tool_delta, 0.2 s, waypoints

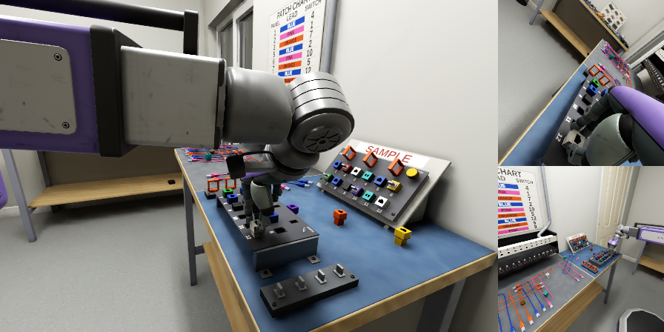R 17 213 367, 2 100 7, -40 -6 92, 14, tips 15 32 122, 24 60 122, 6 60 123, -8 28 65, -17 31 57. Base. Camera 285, 0 29 96, 100 -2 0

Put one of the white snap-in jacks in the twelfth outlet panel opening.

R498501501504503500487t502519493i499492498m500490496r500500499l500500501 B500500500
